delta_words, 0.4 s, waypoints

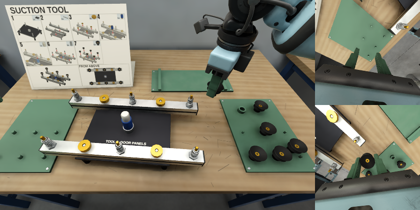R 154 271 290, 0 100 0, 60 0 80, 37. L -389 264 217, 0 100 0, 37 0 -93, 46. Base. Head 0 50. Camera 1282, 0 76 65, 100 0 0

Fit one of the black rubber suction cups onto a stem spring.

R left 53 away 8 tipaway 0 close 1 L right 0 B500500500
